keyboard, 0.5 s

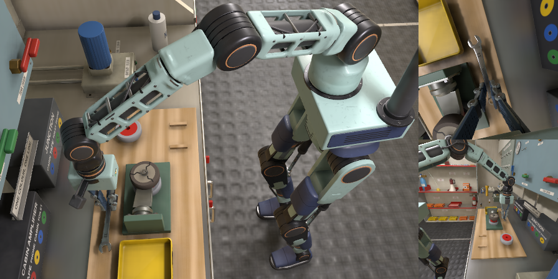R -250 960 468, 1 100 0, -100 1 -3, 12. Base. Camera 1010, 0 82 57, 100 0 0

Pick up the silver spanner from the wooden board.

> d35 r85 w23 e15 x11
